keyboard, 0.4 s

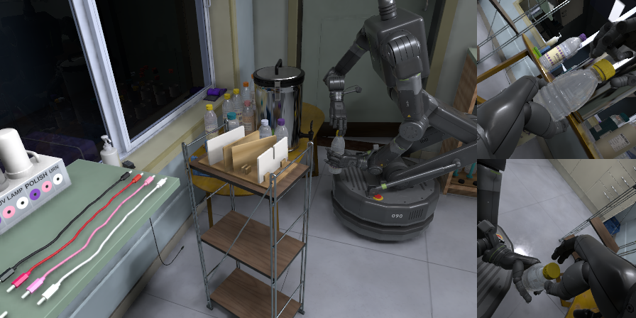R 438 727 1448, 0 100 0, -7 0 -100, 42, tips 15 19 125, 23 75 125, 6 75 125, -10 40 66, -21 39 59. L 413 842 1476, -64 -20 74, 74 9 67, 29, tips 17 -23 125, 24 -78 128, 4 -56 119, -13 -53 117, -29 -91 108. Base. Camera 1278, -3 51 86, 100 6 0

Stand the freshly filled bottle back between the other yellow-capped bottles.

R> f3 L> x15
